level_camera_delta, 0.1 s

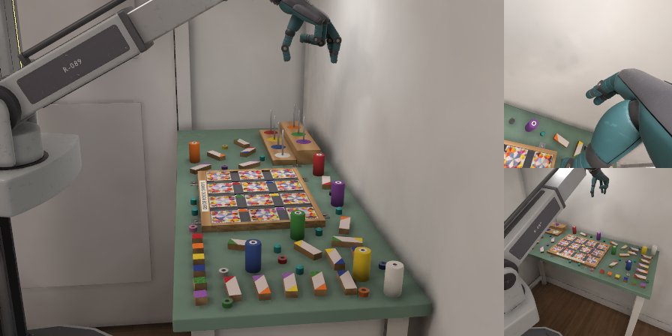R 129 196 1278, 0 100 0, 99 0 -17, 87, tips 15 -4 122, 24 98 121, 6 99 123, -8 32 78, -19 32 71. Base. Camera 557, 0 34 94, 100 0 0

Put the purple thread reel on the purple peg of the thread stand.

R519537511500500500482t500511500i500491502m500489500r500500500l501500500 B500500500
